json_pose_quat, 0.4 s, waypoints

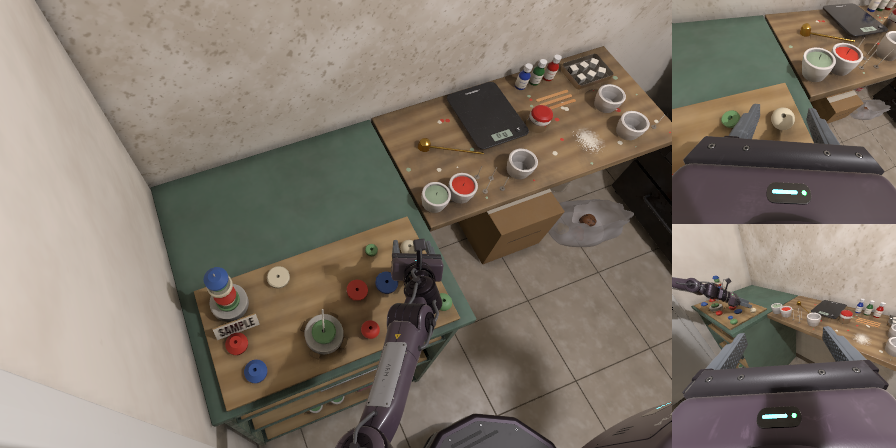R 313 -480 1127, 79 58 -22, 60 -80 2, 110. L 643 60 927, 74 -37 -57, -45 -89 0, 67. Base. Camera 245 452 2033, 42 -20 -88, -42 -91 0
{"right": {"position": [0.313, -0.480, 1.127], "rotation": [0.188, -0.737, -0.253, -0.598], "gripper": 0.110}, "left": {"position": [0.643, 0.060, 0.927], "rotation": [0.107, 0.861, -0.205, 0.453], "gripper": 0.067}, "base": [0.000, 0.000, 0.000]}

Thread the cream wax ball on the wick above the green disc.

{"right": {"rotation": [0.187, -0.738, -0.253, -0.597]}, "left": {"position": [0.657, 0.051, 0.886]}}
